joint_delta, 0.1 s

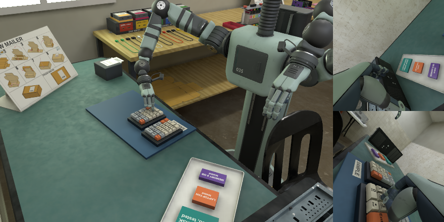R joints 139 53 -4 113 -25 -22 -88, 450 -231 54, 12 34 -93, 51 78 35, 0, tips 18 37 68, 15 39 104, 5 37 62, -9 33 56. L joints 168 52 49 115 74 -19 -33, 440 280 309, 0 0 -100, -100 0 0, 81, tips 13 10 103, 18 -89 104, 3 -89 105, -11 -90 102. Torso joints 592. Base. Camera 1069 532 686, -57 -62 -55, -74 67 2

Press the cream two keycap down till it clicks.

R495500501499501502498500t500500500i499502501m500500500r500500500 B500500500
